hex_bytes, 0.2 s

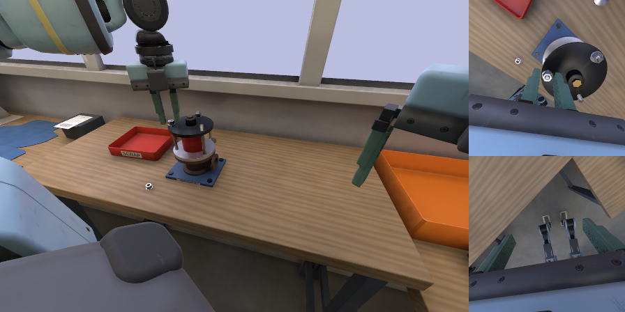R 196 150 128, 0 100 0, 70 0 -71, 110. L -154 188 418, 0 100 1, 98 0 18, 22. Camera 357, 0 58 81, 100 0 0

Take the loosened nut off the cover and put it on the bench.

8008018008008008000007FC8007FF80B800DC6CBE
